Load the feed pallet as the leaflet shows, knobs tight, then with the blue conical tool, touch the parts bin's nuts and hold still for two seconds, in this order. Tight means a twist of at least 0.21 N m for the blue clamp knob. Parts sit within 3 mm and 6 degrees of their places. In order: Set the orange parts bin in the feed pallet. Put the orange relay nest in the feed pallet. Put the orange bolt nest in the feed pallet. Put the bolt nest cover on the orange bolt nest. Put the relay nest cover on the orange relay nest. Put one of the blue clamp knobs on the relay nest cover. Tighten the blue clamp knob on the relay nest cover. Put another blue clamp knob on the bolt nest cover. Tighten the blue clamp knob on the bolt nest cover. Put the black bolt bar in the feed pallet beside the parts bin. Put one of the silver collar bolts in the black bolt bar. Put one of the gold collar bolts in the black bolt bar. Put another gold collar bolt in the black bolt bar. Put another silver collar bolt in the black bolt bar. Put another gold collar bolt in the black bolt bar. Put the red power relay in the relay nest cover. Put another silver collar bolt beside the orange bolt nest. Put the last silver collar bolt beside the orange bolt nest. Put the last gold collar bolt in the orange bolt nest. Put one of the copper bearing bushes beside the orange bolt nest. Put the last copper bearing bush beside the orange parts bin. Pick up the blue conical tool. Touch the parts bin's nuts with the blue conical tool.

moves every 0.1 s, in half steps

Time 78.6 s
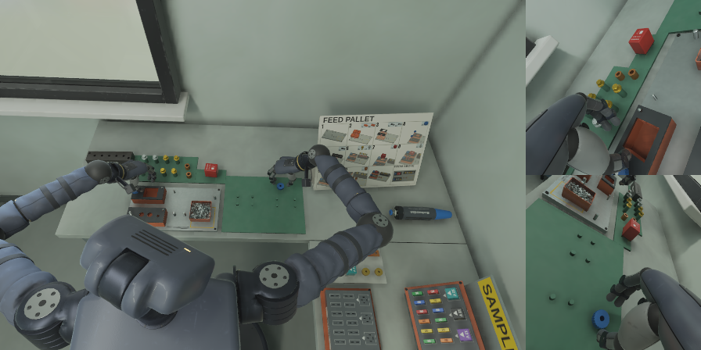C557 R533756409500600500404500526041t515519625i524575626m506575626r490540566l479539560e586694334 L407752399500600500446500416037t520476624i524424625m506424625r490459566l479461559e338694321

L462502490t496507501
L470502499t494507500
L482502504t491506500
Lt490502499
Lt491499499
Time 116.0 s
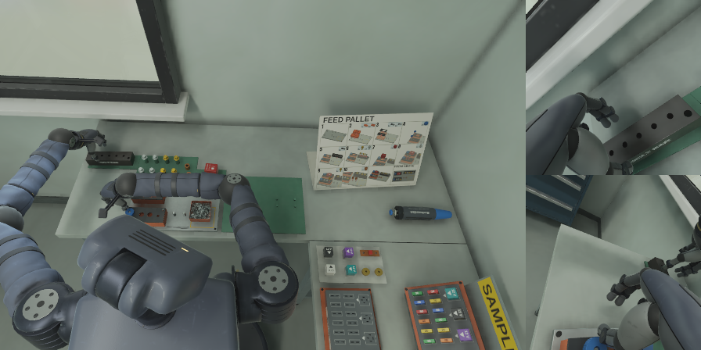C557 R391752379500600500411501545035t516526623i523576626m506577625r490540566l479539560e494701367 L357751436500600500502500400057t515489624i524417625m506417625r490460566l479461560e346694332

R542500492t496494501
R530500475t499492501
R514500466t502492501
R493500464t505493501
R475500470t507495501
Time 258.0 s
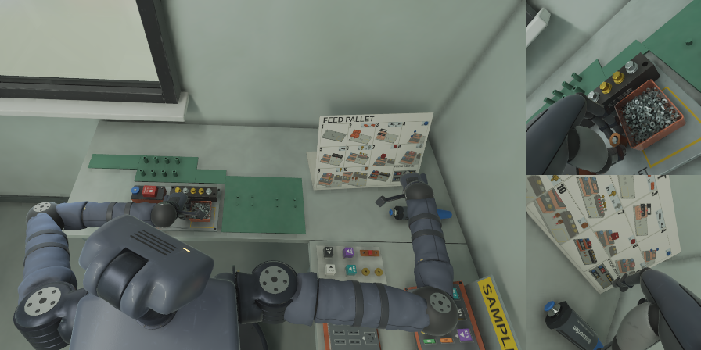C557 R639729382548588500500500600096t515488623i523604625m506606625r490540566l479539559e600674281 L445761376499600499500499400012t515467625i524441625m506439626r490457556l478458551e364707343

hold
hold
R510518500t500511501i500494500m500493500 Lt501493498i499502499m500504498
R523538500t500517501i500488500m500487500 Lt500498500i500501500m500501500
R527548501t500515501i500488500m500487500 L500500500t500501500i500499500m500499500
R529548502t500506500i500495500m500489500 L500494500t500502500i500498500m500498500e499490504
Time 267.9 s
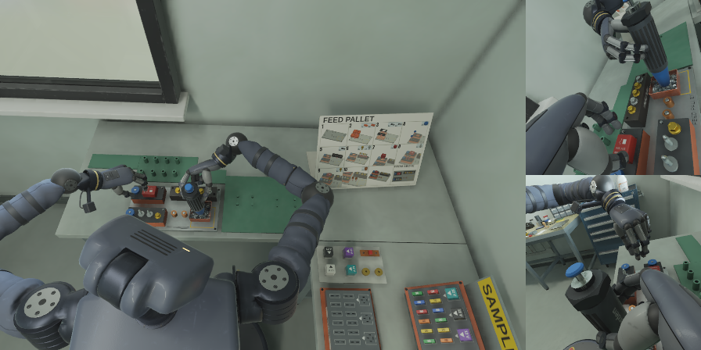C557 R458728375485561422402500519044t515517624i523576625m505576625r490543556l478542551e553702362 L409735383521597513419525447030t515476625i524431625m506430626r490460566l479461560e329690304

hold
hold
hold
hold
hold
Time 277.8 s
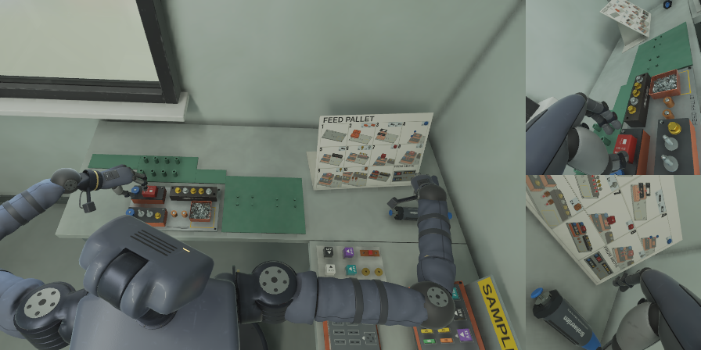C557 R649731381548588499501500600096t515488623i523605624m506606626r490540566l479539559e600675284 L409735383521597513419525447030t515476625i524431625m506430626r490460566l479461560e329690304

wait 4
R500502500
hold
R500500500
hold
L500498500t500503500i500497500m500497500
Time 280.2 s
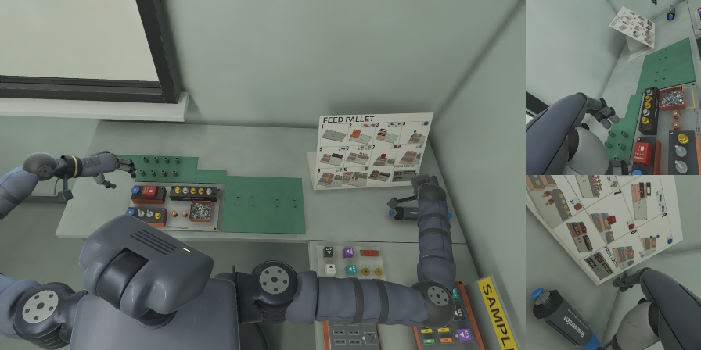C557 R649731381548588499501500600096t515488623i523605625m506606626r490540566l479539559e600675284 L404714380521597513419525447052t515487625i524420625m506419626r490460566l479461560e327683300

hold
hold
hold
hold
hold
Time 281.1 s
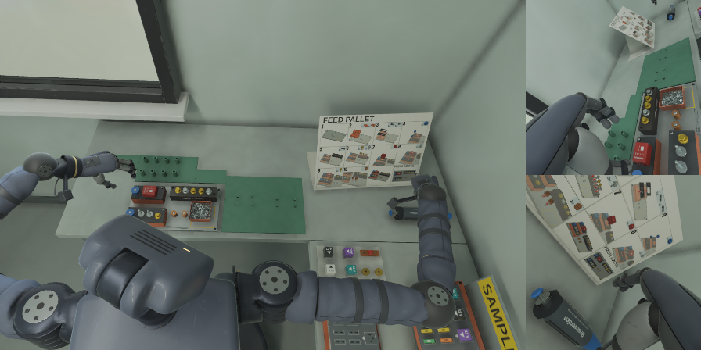C557 R649731381548588499501500600096t515488623i523605625m506606626r490540566l479539559e600675284 L404714380521597513419525447052t515487625i524420625m506419626r490460566l479461560e327683300

done
